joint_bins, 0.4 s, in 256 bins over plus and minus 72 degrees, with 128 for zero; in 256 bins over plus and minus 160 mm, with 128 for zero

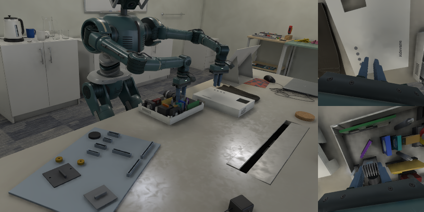R joints 75 1 -89 81 -105 88 83, 420 81 54, 1 0 -100, -4 -100 0, 38. L joints 84 55 -90 87 87 -85 6, 509 332 104, 1 1 -100, -44 -90 -1, 16. Torso joints 332. Base. Camera 1170 -1067 578, -57 72 -40, 77 64 7

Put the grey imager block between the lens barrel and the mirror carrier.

127 128 127 127 127 127 128 79 128 128 128 128 128 128 128 37 128 128 128 128
